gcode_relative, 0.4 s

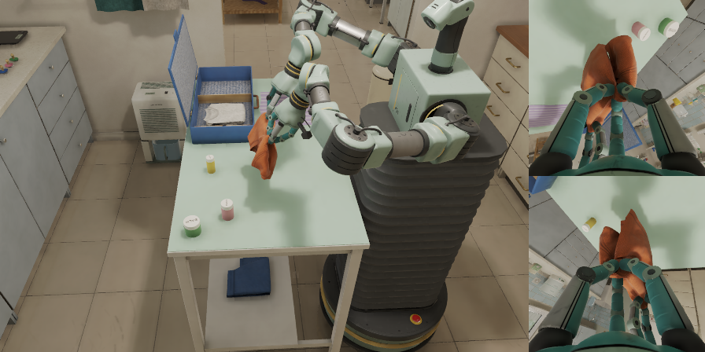R 509 -62 1100, 44 13 -89, -50 86 -13, 7, tips 0 -5 148, 9 8 148, -15 10 145. L 508 66 1099, 44 -12 -89, 50 86 13, 7, tips 0 8 147, 6 -8 148, -14 -8 146. Base. Camera 573 1094 1855, -3 -75 -66, -100 4 -1

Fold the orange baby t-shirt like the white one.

T1 G91 G1 X0.3 Y0.0 Z3.7 A0.1 B-0.5 C0.0 S0.0
T2 G91 G1 X0.5 Y0.1 Z3.5 A0.0 B-0.6 C0.0 S0.0
